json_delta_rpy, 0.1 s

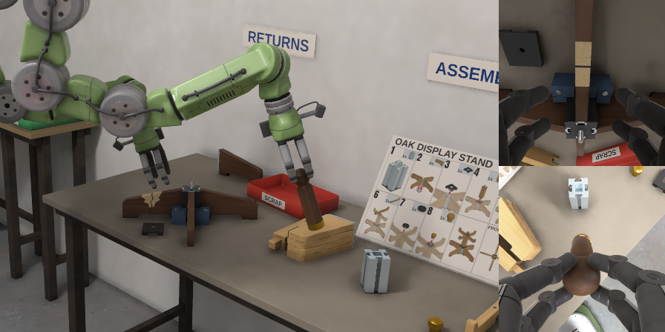R 515 -452 286, 30 -17 -94, -54 -84 -2, 11, tips 19 -12 145, 18 14 145, -18 16 146, -18 -17 146. L 456 66 123, 29 -18 -94, 52 85 0, 65, tips 18 40 147, 18 -40 147, -18 -40 147, -18 40 147. Base. Camera -400 -1489 758, 57 76 -32, 81 -59 5

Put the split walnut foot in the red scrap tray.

{"right": {"grip": 0.00}, "left": {"position": {"x": -0.1, "y": -0.2, "z": -10.4}, "grip": 0.34, "thumb": {"thumb_x": 0.0, "thumb_y": -2.1, "thumb_z": 0.0}, "index": {"index_x": 0.0, "index_y": 1.8, "index_z": 0.0}, "middle": {"middle_x": 0.0, "middle_y": 1.8, "middle_z": 0.0}, "ring": {"ring_x": 0.0, "ring_y": -1.9, "ring_z": 0.0}}}
